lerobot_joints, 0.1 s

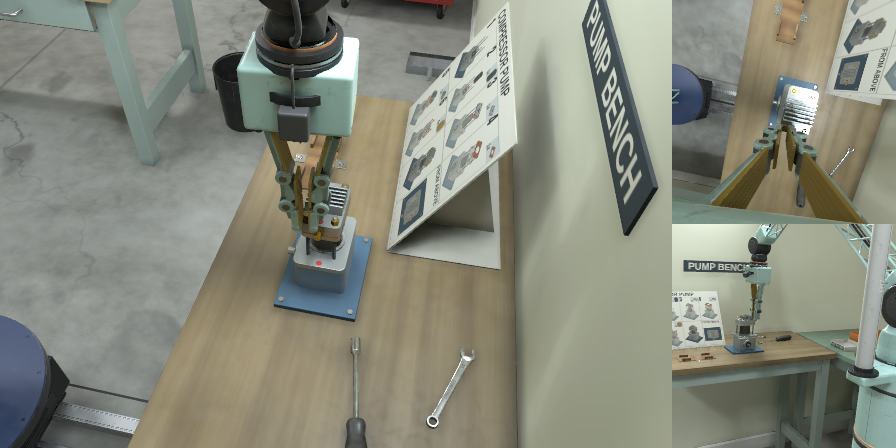R joints -8 46 88 0 47 93, 893 124 187, 0 0 -100, 100 10 0, 10. Torso joints 164. Base. Camera 1027 -374 725, -12 67 -74, 98 20 2
{"j1.pos": -8.2, "j2.pos": 45.7, "j3.pos": 87.5, "j4.pos": 0.0, "j5.pos": 46.5, "j6.pos": 92.7, "grip.pos": 6, "t1.pos": 164.4, "forward.pos": 0.0, "left.pos": 0.0, "turn_left.pos": 0.0}

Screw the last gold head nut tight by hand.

{"j1.pos": -8.3, "j2.pos": 45.4, "j3.pos": 88.2, "j4.pos": -0.1, "j5.pos": 46.2, "j6.pos": 111.9, "grip.pos": 4, "t1.pos": 164.4, "forward.pos": 0.0, "left.pos": 0.0, "turn_left.pos": 0.0}
